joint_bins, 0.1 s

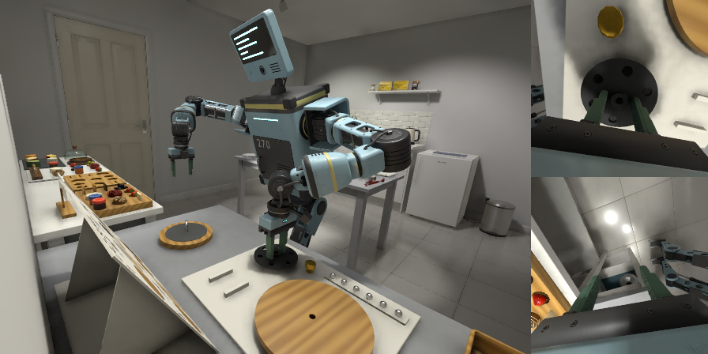R joints 129 56 -124 120 -89 69 150, 412 -281 937, 0 0 -100, -100 -1 0, 70. L joints 90 73 -95 115 75 -71 -40, 385 383 839, 0 -1 -100, 99 10 0, 42. Torso joints 462. Base. Camera 845 875 1237, -62 -75 -25, -78 62 5

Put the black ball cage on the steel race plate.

128 128 128 128 128 128 128 162 128 128 128 128 128 128 128 49 128 128 128 128
